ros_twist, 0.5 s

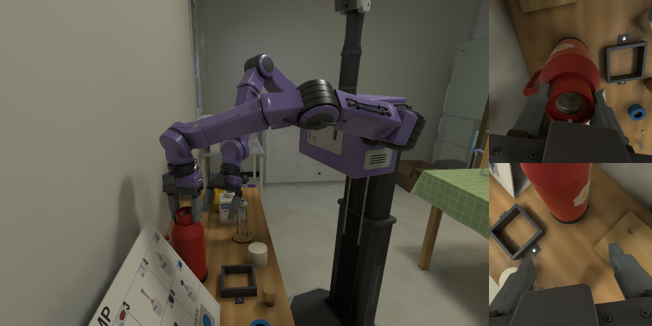R 525 24 153, 41 34 -85, 64 -77 0, 94. L 634 110 208, -1 1 -100, -81 58 1, 53. Base. Camera 694 764 564, -32 -90 -31, -94 34 -1

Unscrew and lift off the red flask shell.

right_twist: {linear: {x: 0.000, y: 0.000, z: 0.000}, angular: {x: 0.00, y: 0.00, z: 0.00}}
right_gripper: {position: 0.094}
left_twist: {linear: {x: 0.000, y: 0.001, z: 0.009}, angular: {x: 0.01, y: 0.00, z: 2.01}}
left_gripper: {position: 0.043}
cmd_vel: {linear: {x: 0.000, y: 0.000}, angular: {z: 0.000}}
